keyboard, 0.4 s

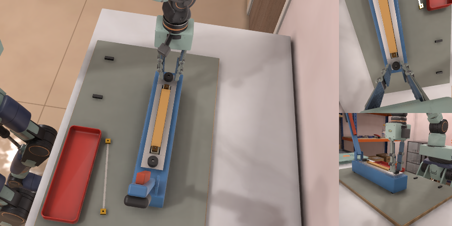R 62 858 743, 0 100 -1, -100 0 6, 31. Base. Camera 988, 6 82 57, 100 -7 0

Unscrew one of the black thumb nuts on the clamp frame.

> a1 r2 e48 x1
